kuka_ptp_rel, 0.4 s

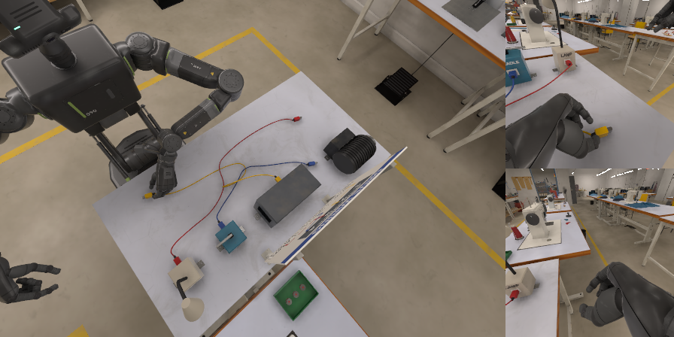R joints 57 81 -31 114 70 -59 78, 538 -364 192, 33 52 -79, 85 -53 1, 12, tips 15 28 125, 15 66 126, 7 44 74, -10 40 66, -22 39 60. L joints 89 38 -96 124 41 -44 101, 424 -43 41, -19 -59 -79, -96 27 3, 12, tips 15 -28 124, 15 -66 125, 6 -43 74, -10 -41 66, -21 -39 60. Torso joints 172. Base. Camera 806 38 928, -23 30 -93, 64 76 9

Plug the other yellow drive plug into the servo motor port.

R: PTP_REL {A1 0.02, A2 0.00, A3 0.00, A4 0.05, A5 -0.03, A6 -0.04, A7 0.05}
R: GRIP(12.2)
L: PTP_REL {A1 -3.74, A2 -2.82, A3 0.17, A4 -1.48, A5 -4.64, A6 -1.12, A7 1.76}
